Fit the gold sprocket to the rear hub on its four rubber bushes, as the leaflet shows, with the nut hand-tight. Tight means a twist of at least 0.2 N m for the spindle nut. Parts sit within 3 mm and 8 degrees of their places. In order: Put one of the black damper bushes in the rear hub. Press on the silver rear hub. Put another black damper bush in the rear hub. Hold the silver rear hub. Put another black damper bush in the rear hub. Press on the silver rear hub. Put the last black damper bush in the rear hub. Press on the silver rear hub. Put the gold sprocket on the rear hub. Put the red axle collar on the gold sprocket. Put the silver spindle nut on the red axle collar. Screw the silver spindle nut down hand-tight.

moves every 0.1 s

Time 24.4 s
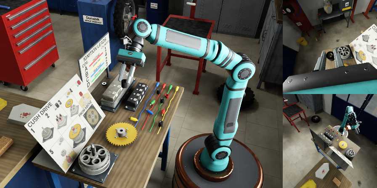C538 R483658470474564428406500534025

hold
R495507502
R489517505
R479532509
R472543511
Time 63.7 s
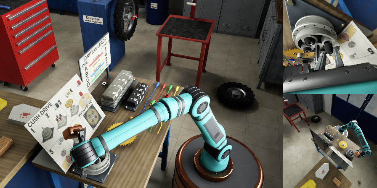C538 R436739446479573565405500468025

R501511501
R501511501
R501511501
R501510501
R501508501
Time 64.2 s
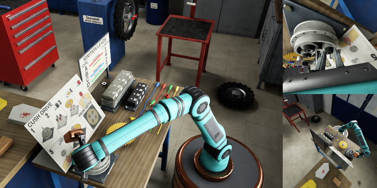C538 R436745446479573565405500468025

R501505501
hold
hold
R501501501500500500510
R501501501500500500507
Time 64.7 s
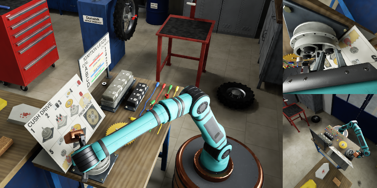C538 R436745446478573565405500468035

hold
hold
R500499501
R500491501
R500480501499499500500
R500466501500494500500
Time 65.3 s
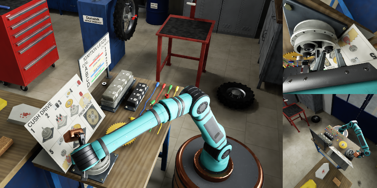C538 R436742446478573564405500468032

R500456502500488500500
R501450503501482500500
R503448506500479501500
R507448511500478501500
R511451516500478501500
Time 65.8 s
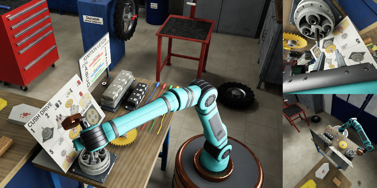C538 R437721448461573556418500443032

R516458523501477501500
R521467528501477501500
R527478534500477501500
R530490537500478501505
R531501538500477501500
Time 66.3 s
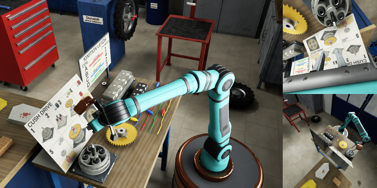C538 R447710462444572541442500419037

R530509537500477501529
R530516535500477501500
R529520534500478501500
R529524533500478501500
R528527531499478500500
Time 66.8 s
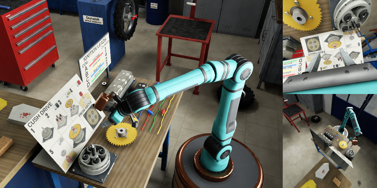C538 R459719477432571520473501404062

R527530530499477500500
R526532528499477500500
R525534527500477501500
R524536525500478501500
R521536521500480501500
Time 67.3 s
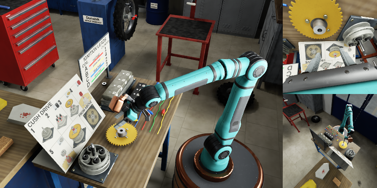C538 R469734488429570495507500400062

R517534516500482501500
R511528510500486500500
R507520505500490500500
R503511502500494500500
R502504500
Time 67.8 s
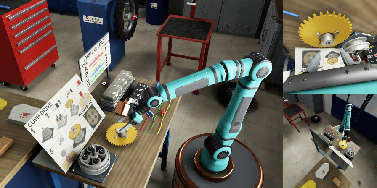C538 R473744492430570483524500403062

hold
hold
hold
R501506501
R501513501
R501519501
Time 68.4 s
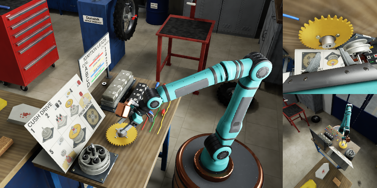C538 R473747492430570483524500403062

R501519500
R501516500
R501513500
R501507500
hold
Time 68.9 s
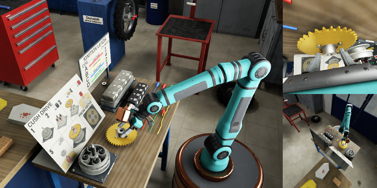C538 R473754492430570483524500403062

hold
R501499501499500500460
R501499501499500499460
R501499501500500500460
R501499500500500500490
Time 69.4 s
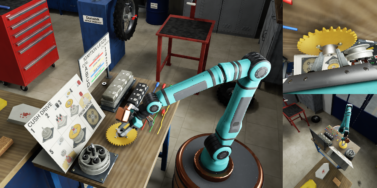C538 R473754492431570482525500403040

R501499500500500500490
R501499500500500500490
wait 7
R501500499
hold
hold
hold
R500489499500501500500
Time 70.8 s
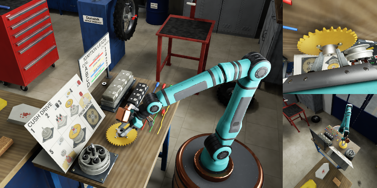C538 R473754492431570482524500403040

R499478498500503500500
R495461493500505500500
R493447488500507501500
R487442479500508501500
R482442472500508501500
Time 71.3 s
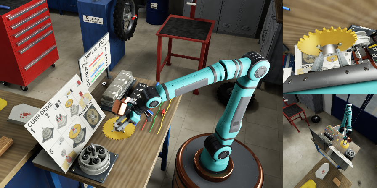C538 R470736487430570489516500401040

R476447465499508501500
R473452460499508501500
R471457456499509501500
R470462453500509501500
R468468451500508501500
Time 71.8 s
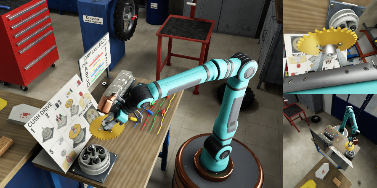C538 R459719471429571497503500400040

R467474450500508501500
R468484452500508501500
R472494456500507501500
R480505468500505501500
R489510481500503501500
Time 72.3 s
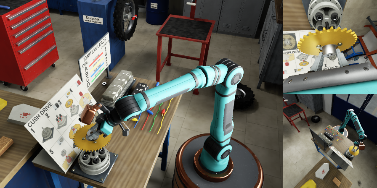C538 R445715450429570506492500400040

R496508493
R500502499499501500500
hold
hold
R501498500500500501500
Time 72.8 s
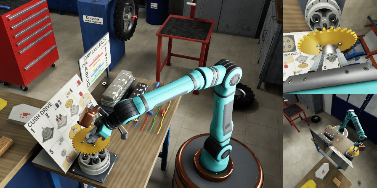C538 R444717449429570507490500400040

hold
hold
R502500501
R502504502
R502510502
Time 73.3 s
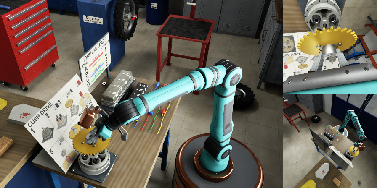C538 R444718449429570507490500400040

R501515501
R501518501
R501518500
R502519501
R502518500
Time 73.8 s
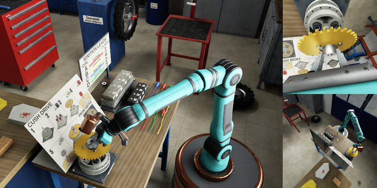C538 R444727449429570507490500400040

R502518501
R502519501
R502518501
R502518501
R502515500501499500500
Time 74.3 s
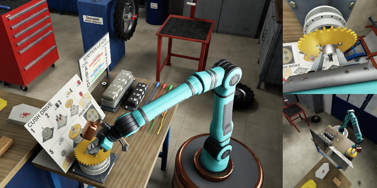C538 R444736449429570506491499400040

R502511501
R502506501
hold
hold
R502502500500501499514
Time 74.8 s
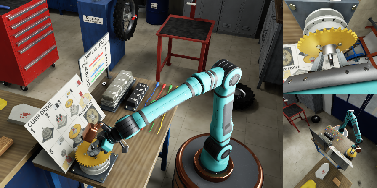C538 R444738449428569506491500400043

hold
R501500500
R500499501500500500500
R500497501
R501489501
R501476501
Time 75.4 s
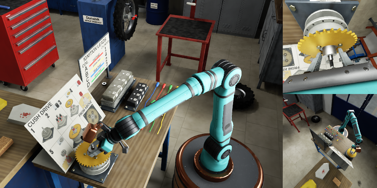C538 R444739449429570507491500400054

R501459501
R503449504
R512449517500501500500
R524457532500503500500
R535470546500503500500
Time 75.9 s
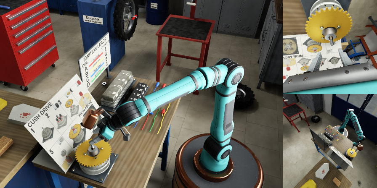C538 R448720454429570508490500401054

R540482552500504500500
R541492556500504499500
R542497557500504499500
R542501557500504499500
R543503556500504499500
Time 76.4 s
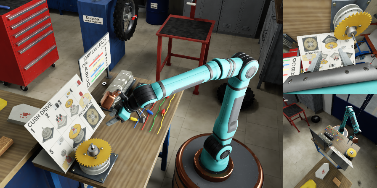C538 R465716477430570511484500401054

R542505556500504499500
R542506556500504499500
R542507556500504499500
R542508556500504499491
R542509555500504499500
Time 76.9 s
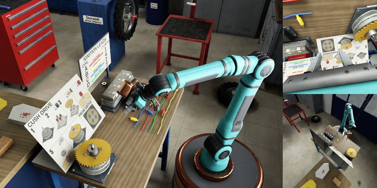C538 R482719502431571514479499402054

R542510555500504499500
R542511555501504499500
R542512555501504499500
R542513555501504499500
R542514555500504500500
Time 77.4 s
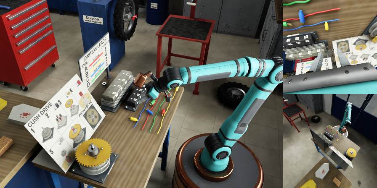C538 R500724526433572518474500404045

R542515555500504500500
R541516555500504499500
R540517554500504499500
R539518552500504499500
R538519550501504499500
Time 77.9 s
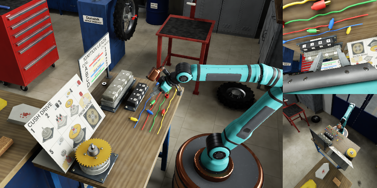C538 R516731547434572521469499405045

R536520548501504499500
R534522547501504499500
R532523545500504499500
R531525543500504499500
R529529540
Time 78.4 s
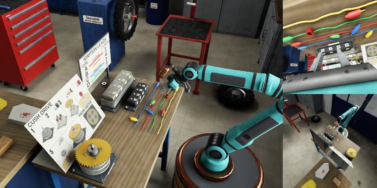C538 R532741569436573524464499407045

R525531535501503499500
R517529525501503499500
R509523515
R504513507
hold
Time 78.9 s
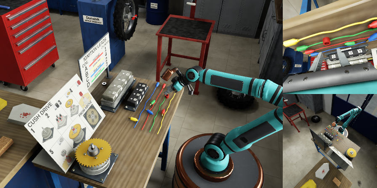C538 R539752579437573527461500408045

R501501502
hold
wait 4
R499500501
hold
hold
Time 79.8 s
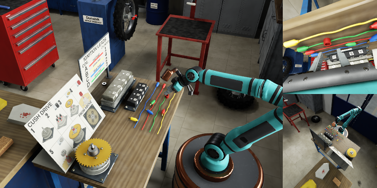C538 R539753579437573527461500408045

hold
R500506502
R500512503
R500518503
R500519502
R500517501
